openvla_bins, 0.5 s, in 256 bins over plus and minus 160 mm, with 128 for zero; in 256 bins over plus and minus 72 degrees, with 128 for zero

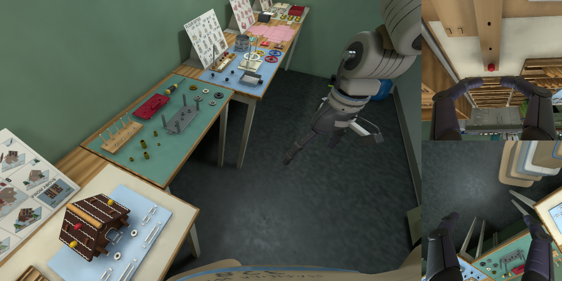R 247 27 456, 0 65 76, -93 28 -24, 123, tips 0 -70 146, 0 70 147. L -648 496 383, 34 73 59, 45 -68 58, 27, tips 0 22 130, 0 -22 131. Base. Camera 674, 0 -66 -76

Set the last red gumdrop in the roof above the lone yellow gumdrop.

128 128 128 128 128 128 248 128 128 128 128 128 128 132 143 143 128 129 129 55 128 128 128 128 128 128 128 128 128
